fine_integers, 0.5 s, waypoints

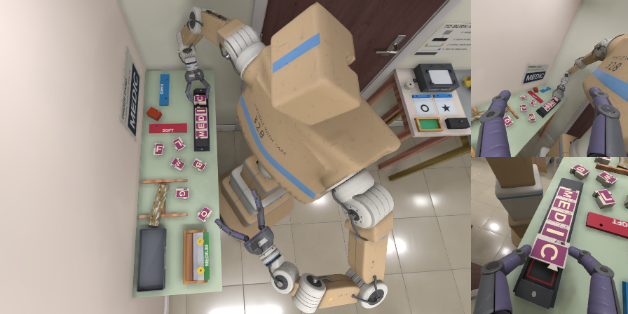R 81 -498 63, 16 64 -75, 97 -23 1, 58, tips 0 -37 146, 0 38 146. L 279 97 438, 3 -100 -7, -91 -6 42, 126, tips 0 75 146, 0 -74 147. Base. Camera 389 160 1258, -23 -23 -95, -83 55 7
8069,-49793,6261,-20295,-16132,-7785,5808,0,-3707,14592,0,3761,14639,27892,9728,43752,14631,-9029,8863,12610,0,7456,14602,0,-7409,14653,0,0,0

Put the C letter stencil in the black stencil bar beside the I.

7998,-49502,5675,-20166,-16201,-7743,4336,0,-2284,14366,0,1547,14225,27902,9718,43745,14607,-9018,8872,12610,0,7458,14600,0,-7410,14652,1,-18,2
